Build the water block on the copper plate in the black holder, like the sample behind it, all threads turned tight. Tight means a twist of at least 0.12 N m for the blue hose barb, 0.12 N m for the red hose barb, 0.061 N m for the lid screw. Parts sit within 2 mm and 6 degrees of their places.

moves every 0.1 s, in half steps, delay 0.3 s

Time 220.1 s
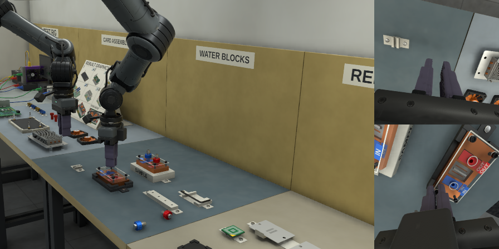C514 R447615566500600500478499403007e481511510 L400602603501600499440501580017e337499629

R500500500498616499500e475536465
R500500500498616499500
R500500500500618500500
R500500500500618500500
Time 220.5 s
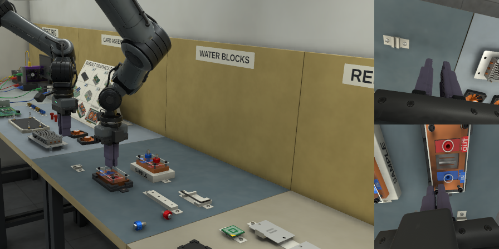C514 R447615566500600500414499449007e477518503 L400602603501600499440501580017e337499629

R500500500498616499500e461534466
R500500500498616499500
R500500500500616500500
R500500500500616500500
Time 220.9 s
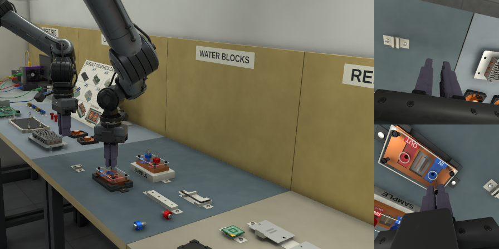C514 R447615566499600500406500535007e470526496 L400602603501600499440501580017e337499629

R501500498498618499500e447528464
R501500498498616499500
R501500498498616499500
R501500498498616499500
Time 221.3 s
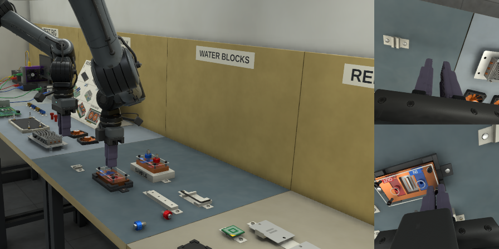C514 R447615566499600500468500595007e460532488 L400602603501600499440501580017e337499629

R501500498498616499500
R501500498498616499500
R501500498498618499500
R501500498498618499500
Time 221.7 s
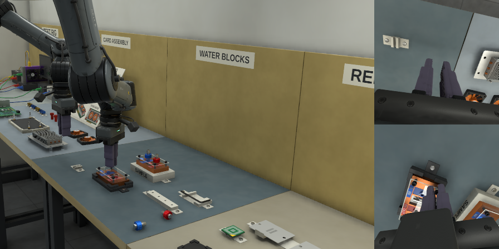C514 R447615566499600500553501585007e449536482 L400602603501600499440501580017e337499629

R501500498500616497500
R501500498500616497500
R501500498498616499500
R501500498500616500500
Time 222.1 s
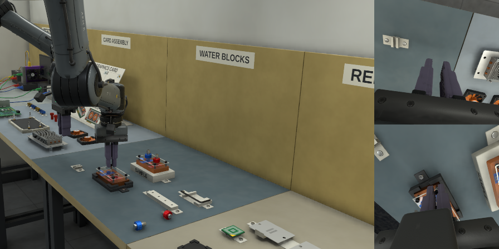C514 R447615566499600500599501512007e442537479 L400602603501600499440501580017e337499629

R501500498500614500500
R501500498498600499500
R501500498498582499500
R501500498500560497500
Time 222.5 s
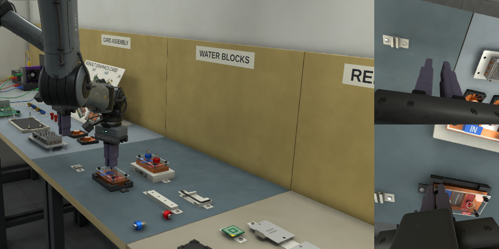C514 R447615566499600500572501431007e435537480 L400602603501600499440501580017e337499629

R501500498500540497510
R500500497500520500509
hold
R501500498
